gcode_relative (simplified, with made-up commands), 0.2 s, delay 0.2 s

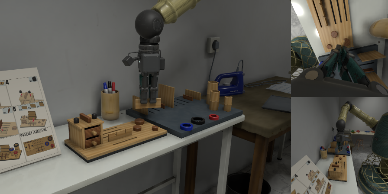R 623 102 113, 0 -1 -100, 81 -59 1, 3. Camera 21 766 377, 65 -71 -28, -73 -68 2

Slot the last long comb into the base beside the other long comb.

G91 G1 X-11.2 Y35.8 Z-6.5 A-0.1 B-0.4 C7.3 S0.0
